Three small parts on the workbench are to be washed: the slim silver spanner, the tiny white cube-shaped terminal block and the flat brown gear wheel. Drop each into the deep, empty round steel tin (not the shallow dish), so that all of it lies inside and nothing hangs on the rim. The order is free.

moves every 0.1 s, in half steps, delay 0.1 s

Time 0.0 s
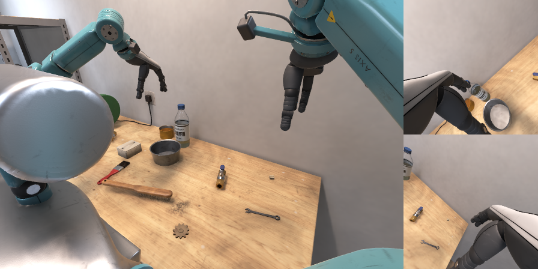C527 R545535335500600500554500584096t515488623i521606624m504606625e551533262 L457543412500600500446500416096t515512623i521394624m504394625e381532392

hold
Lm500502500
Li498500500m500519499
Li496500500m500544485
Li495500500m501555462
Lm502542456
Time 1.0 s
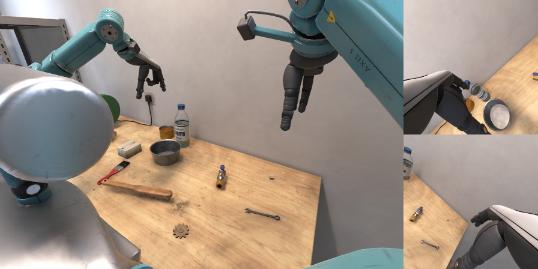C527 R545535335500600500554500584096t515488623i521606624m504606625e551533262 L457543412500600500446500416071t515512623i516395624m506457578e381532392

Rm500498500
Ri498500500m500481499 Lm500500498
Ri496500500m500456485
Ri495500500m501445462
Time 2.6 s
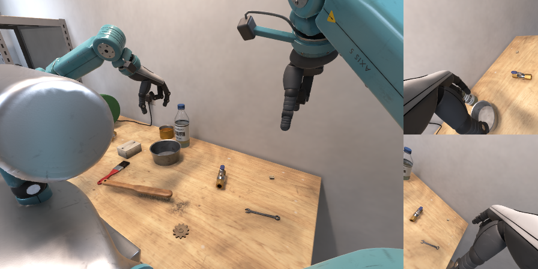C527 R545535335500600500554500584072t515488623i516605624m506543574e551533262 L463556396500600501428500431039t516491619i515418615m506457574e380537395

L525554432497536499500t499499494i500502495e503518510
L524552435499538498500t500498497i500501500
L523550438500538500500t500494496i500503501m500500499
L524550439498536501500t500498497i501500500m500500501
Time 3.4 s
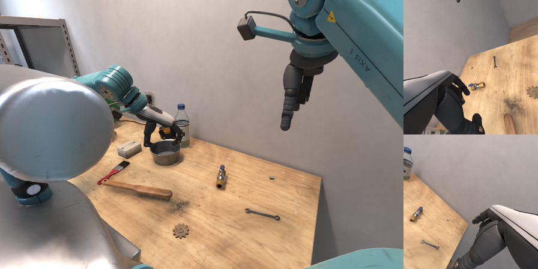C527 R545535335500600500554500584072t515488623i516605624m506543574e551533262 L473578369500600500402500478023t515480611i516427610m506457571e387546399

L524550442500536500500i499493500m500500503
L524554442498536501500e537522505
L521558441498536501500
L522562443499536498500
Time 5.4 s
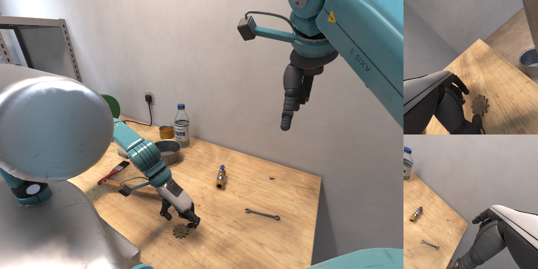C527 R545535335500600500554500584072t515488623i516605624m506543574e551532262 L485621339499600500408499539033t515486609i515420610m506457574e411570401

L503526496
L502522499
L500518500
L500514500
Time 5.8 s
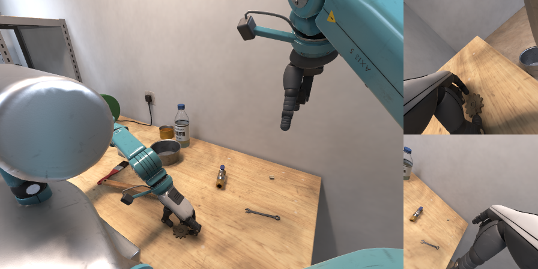C527 R545535335500600500554500584072t515488623i516605624m506543574e551532262 L485627339499600500408500539033t515486609i515420610m506457574e412575400

L500508500
hold
Lt500501501i500499501
hold
Lt500499500i500499500
L498504501t501495498i501504498
L498502501
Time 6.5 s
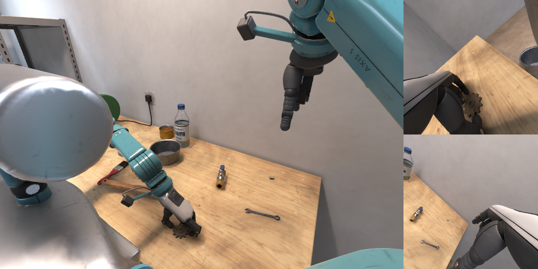C527 R545535335500600500554500584072t515488623i516605624m506543574e551532262 L486627339500600500408500539032t515486609i515420610m506457574e412575400

Li501504498
Lt500497499i500504499
Lt501495499i501505500
hold
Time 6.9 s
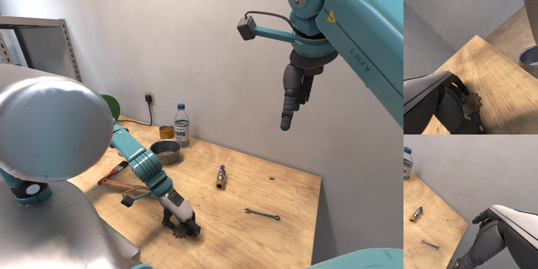C527 R545535335500600500554500584072t515488623i516605624m506543574e551532262 L485627339500600500408500539025t516481607i516426607m506457574e412575400

Lt500500499i500501500
L500502500t499498499i500503498m500500498
Lt499496499i500505498m500500497
Lt500495499m500500497
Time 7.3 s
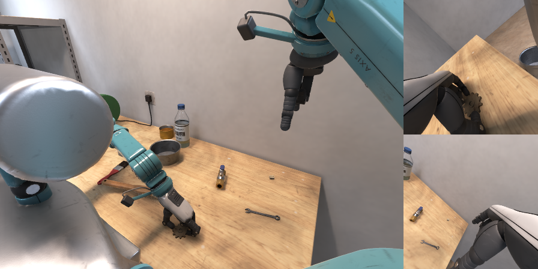C527 R545535335500600500554500584072t515488623i516605624m506543574e551532262 L485627339500600500408500539024t516481606i516426608m506456573e412575400

L500502500t500494499i501506498m500500497
Lm500500497
Lt500495499m500500497
Lm500500497
hold
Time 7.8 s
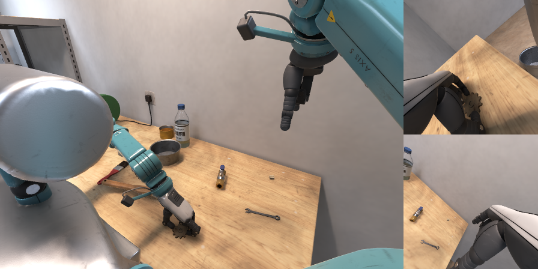C527 R545535335500600500554500584072t515488623i516605624m506543574e551532262 L485627339500600500408500539024t516481606i516426608m506456569e412575400

Lm500500497
L500500500
L500496500m500500497
L500490500t500496499
L500480500t500498499i501503499m500499498
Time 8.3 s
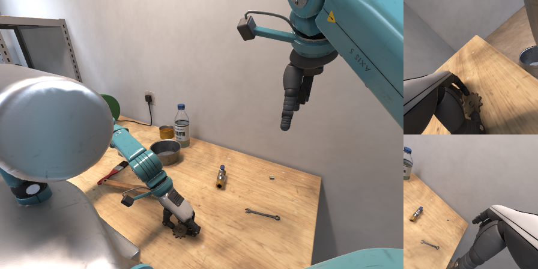C527 R545535335500600500554500584072t515488623i516605624m506543574e551532262 L485627339499600500408499539024t516481607i516426607m506456565e412575400

L500472500m500499500
L500462500500498500500m500500502
L500454500500496500500i500502500
L499448503500494500500t501497500i500503500
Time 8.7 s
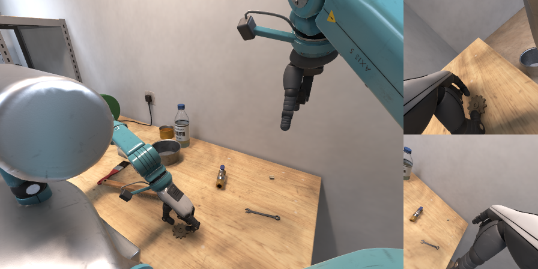C527 R545535335500600500554500584072t515488623i516605624m506543574e551532262 L485620339500600500408500538021t516479606i517429607m506456565e412570400

L498446508500492500500t501498501i500502501m500500509
L498466508t501496501i500504501
L499488503t500496501i500504501m500500507
Lt500496500i500505500
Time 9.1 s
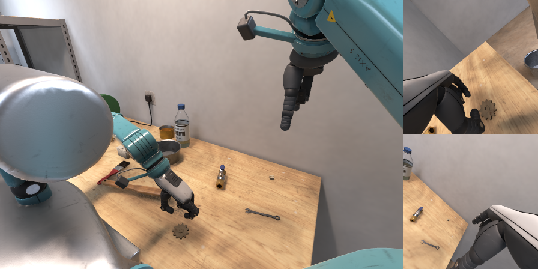C527 R545535335500600500554500584072t515488623i516605624m506543574e551532262 L485611340500600500406500534016t517476607i517432608m506456573e411566400

Lt500497500i500505500
Lt501497500i501505500
Li501505500
Lt500497500i500505500
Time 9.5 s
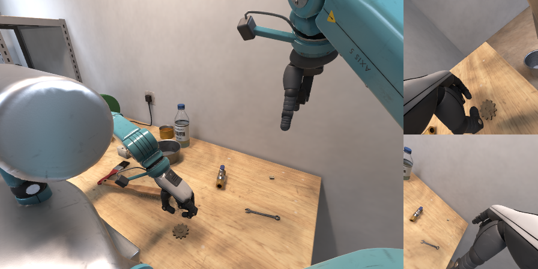C527 R545535335500600500554500584072t515488623i516605624m506543574e551532262 L485611340500600500406500534009t518472607i518438608m506457574e411566400

Lt500497500i501505500
Lt500496500i501505500
Lt500496500i501505500
Lt500496500i500505500
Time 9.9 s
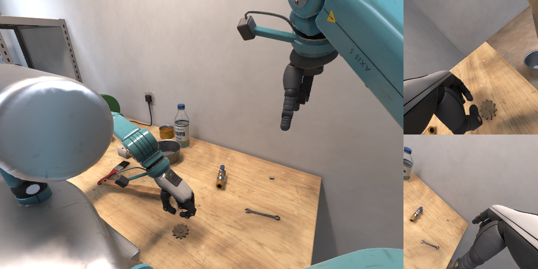C527 R545535335500600500554500584072t515488623i516605624m506543574e551532262 L485611340500600500406500534003t518468607i519443608m506457574e411566400

Lt500496499i500505499
Lt500497499
L499506498500502500500t500504500i499491500
L500518496500504500500t499510500i498484500
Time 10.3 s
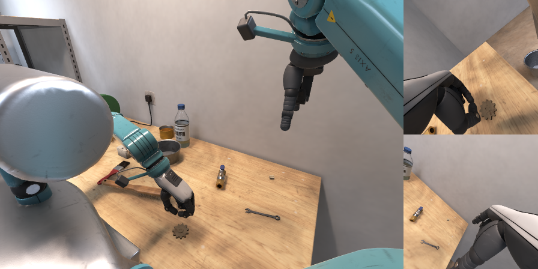C527 R545535335500600500554500584072t515488623i516605624m506543574e551532262 L485611340500600500406500534000t518464606i519448608m506457574e411566400

L502528495500508500500t499514501i498480500
L502532495500510500500t497517501i497481500
L502530495500508500500t498513502i498487501
L500528496499508498500
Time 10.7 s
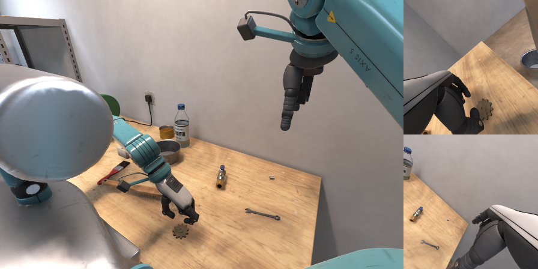C527 R545535335500600500554500584072t515488623i516605624m506543574e551532262 L485616339500600500408500539020t517477607i517428608m506456574e412569400

L500528496499506498500
L499526498
L499522498
L500518500
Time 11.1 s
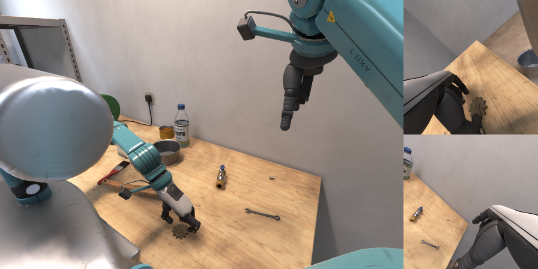C527 R545535335500600500554500584072t515488623i516605624m506543574e551532262 L485623338500600500410500543031t515485609i516421609m506456574e412574400

L500516500
L502514499
L502512499
L500508500
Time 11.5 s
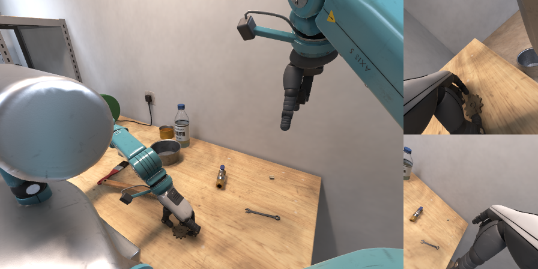C527 R545535335500600500554500584072t515488623i516605624m506543574e551532262 L485626338500600500410500543031t515485609i516421609m506456574e412577400

L498506501
hold
hold
L500502500t501499498i501502499
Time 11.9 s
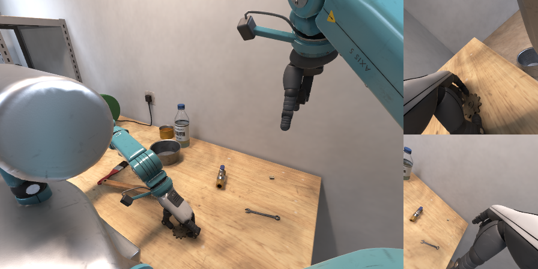C527 R545535335500600500554500584072t515488623i516605624m506543574e551532262 L485627338500600500410500543031t515485609i516421609m506456574e412577400

L500504500t500499500i500502500
L500506500t500497500i500504499m500500498
Lt500494499i500505498m500500497
Li501505498m500500497
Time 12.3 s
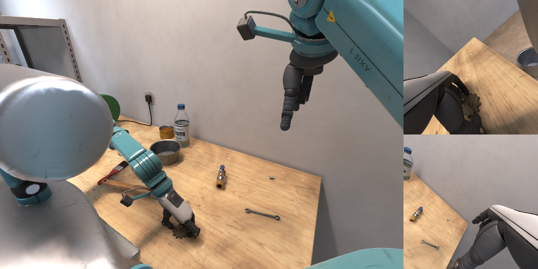C527 R545535335500600500554500584072t515488623i516605624m506543574e551532262 L485627338500600500410500543029t515484608i516424608m506456573e412577400

Lt501500499i500499500m500500502
Li500497501
hold
hold
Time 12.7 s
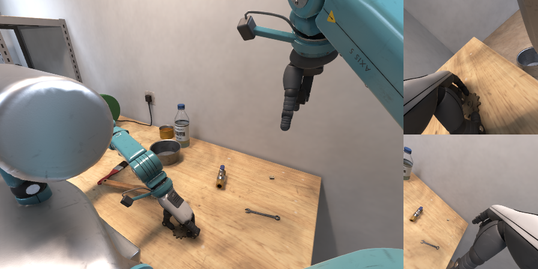C527 R545535335500600500554500584072t515488623i516605624m506543574e551532262 L485628338500600500410500543026t516482606i516425607m506456574e412578400

L500502500t500502500i499498501
L500500500t501497500i500503500
Lt500495500i500505500
L500502500
Lt500501500i500501500
Lt500499499i500502499m500500499
Lt500497499i500503499m500500497
hold
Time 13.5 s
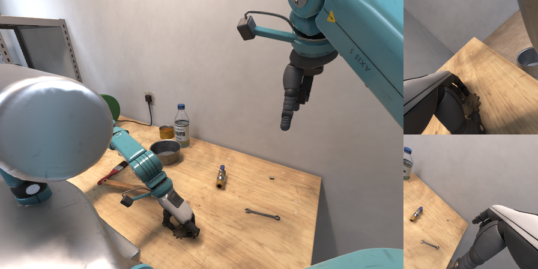C527 R545535335500600500554500584072t515488623i516605624m506543574e551532262 L485628338500600500410501543024t516481606i516427607m506456574e412578400

Lm500500497
Lm500500497
Lm500500497
Lm500500497
L500498500
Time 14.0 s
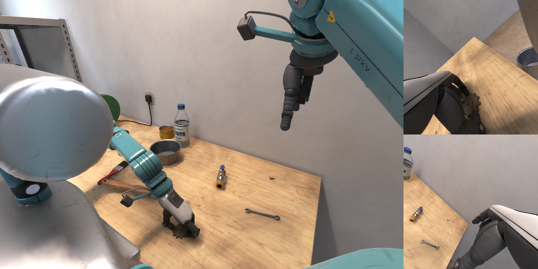C527 R545535335500600500554500584072t515488623i516605624m506543574e551532262 L485628338500600500410500543024t516480606i516426607m506456569e412578400

L500496500
L500490500
L500484500t501496499i501505499m500500499
L500480500
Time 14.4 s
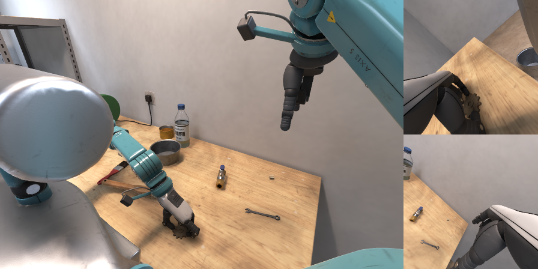C527 R545535335500600500554500584072t515488623i516605624m506543574e551532262 L485626338500600500410500543024t516480606i516426607m506456568e412576400

L500474500t501494499i501507498m500500497
L501468502
L500464500500498500500m500499497
L500460500500494500500
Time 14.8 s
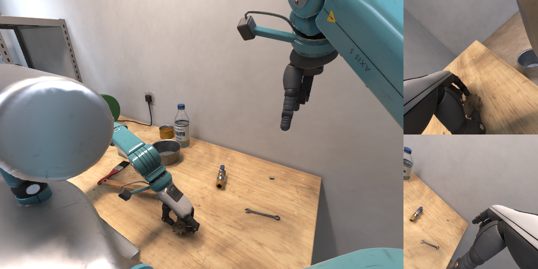C527 R545535335500600500554500584072t515488623i516605624m506543574e551532262 L485621338500600500410500543024t517480607i517427608m506456565e412574400

L499454503500492500500
L498450510500490500500
L495450521500488500500
L491454534500488500500
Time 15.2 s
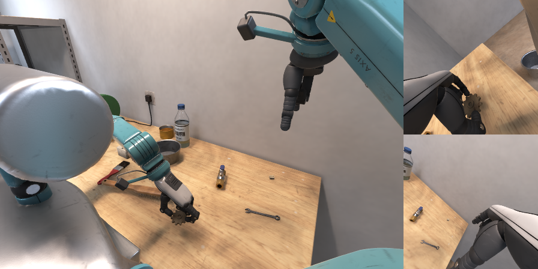C527 R545535335500600500554500584072t515488623i516605624m506543574e551532262 L485612339501600500407501538024t517480607i517427608m506455563e411568400

L487460548500486500500
L485470560500482500500e451482510
L482480568500480500500e444486510
L479488575501478502500
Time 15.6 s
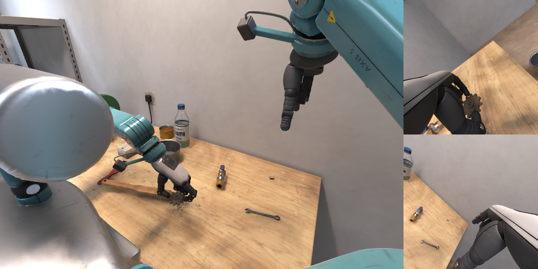C527 R545535335500600500554500584072t515488623i516605624m506543574e551533262 L483603349501600500404501527024t517480607i517427608m506455563e403563402

L475494581501476502500
L476498587500474500500
L476500595500472500500
L472500596501470502500
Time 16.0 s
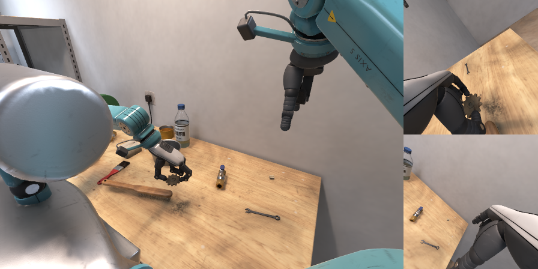C527 R545535335500600500554500584072t515488623i516605624m506543574e551532261 L478602366501600500400501510024t517480607i517427608m506455563e390564404

L471500599501468502500
L473500603500468500500
L471500604500468500500e454500495
L471500604503468501500
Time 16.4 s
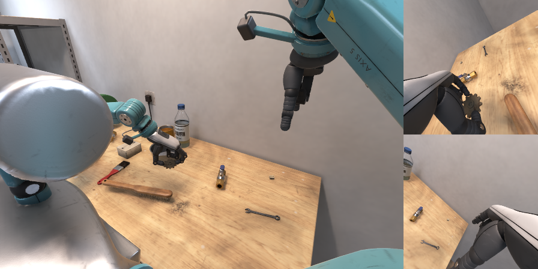C527 R545535335500600500554500584072t515488623i516605624m506543574e551532261 L472602388500600499401500487024t517480607i517427608m506455563e379566404

L471498604503468501500
L471498604500470500500
L471500604500472500500
L473502598503474501500
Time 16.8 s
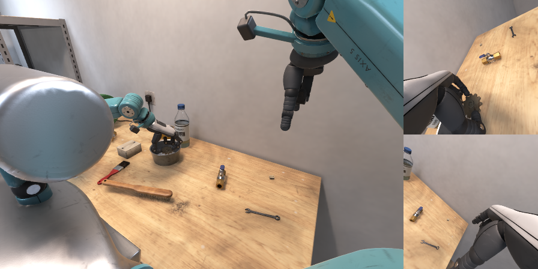C527 R545535335500600500554500584072t515488623i516605624m506543574e551533262 L466601410500600500407500464024t517480607i517427608m506455563e372566403

L476504587503480501500
L480508572500484500500
L486516550500488500500
L493520529502492499500e497502499
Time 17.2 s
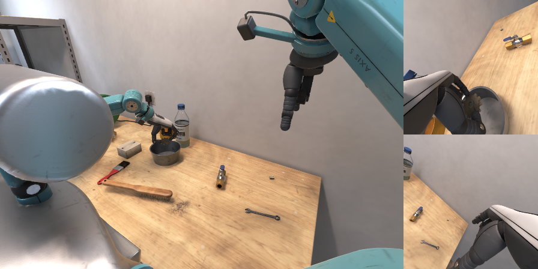C527 R545535335500600500554500584072t515488623i516605624m506543574e551533262 L461603429500600500414499450024t517480607i517427608m506455563e370568403

L498514513
hold
hold
Lt499493498m500500499
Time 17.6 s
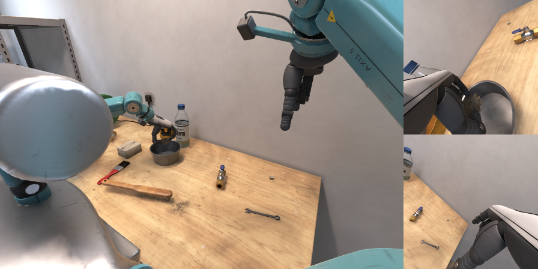C527 R545535335500600500554500584072t515488623i516605624m506543574e551532261 L460605433500600500415500447024t517480607i517427608m506455563e370568402

L499504498
L499520498
L500536500
L500542500
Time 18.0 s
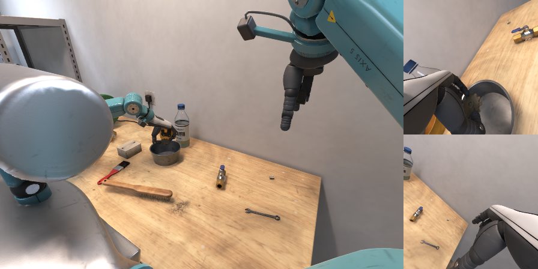C527 R545535335500600500554500584072t515488623i516605624m506543574e551532261 L460608433500600500415500447024t516480607i516427608m506455563e369570402

L500538500
L499530498
L500522500
hold
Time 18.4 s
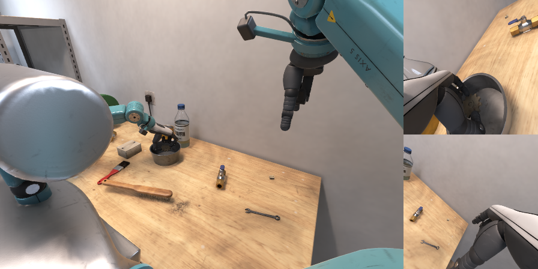C527 R545535335500600500554500584072t515488623i516605624m506543574e551532261 L460615433500600500415500447024t516480607i516427608m506455563e369572402

L500502500
hold
hold
R502516504t500504501i499497501 L500498500t500496499i501504499
R506534506500498500500t500509501i499491501 Lt500499500i500501500
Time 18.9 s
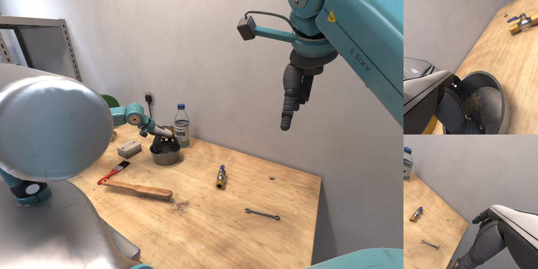C527 R545535335500600500554500584072t515488623i516605624m506543574e551532261 L460617433500600500415500447024t516480607i516427608m506455563e369573402

R509550509500496500500t500511501i500489501 L502496499t500501500i500499500
R510562510500494500500t500512500i500488500 L502494499t500502500i500498500
R512574514500494500500t500511495i500488491 L500486500t500503500i500497500
R513584516500492500500t500512488i500487485 L500476500t499507504i499493504m500501505
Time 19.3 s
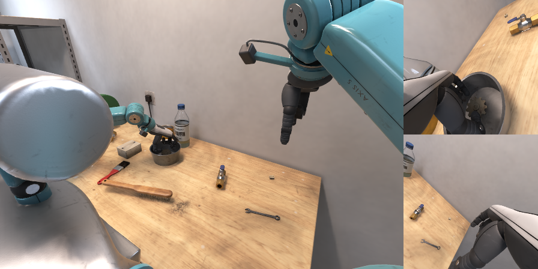C527 R546545336500600500552500586054t515499624i515593625m506543574e555538260 L460616433500600500415500447025t516481607i517426608m506455563e369573402

R513588516501492502500t500512483i501489484 L500464500i499493505m500501506
R513586516501492502500t500509486i501490490 L498454501i499495504m500500506
R513586516500490500500t501511492i502490496e510536481 L492442502t499502502m500500506e502472499
R513586516500490500500t501511497i501490499 L484436504t500501501m500500506e494468497
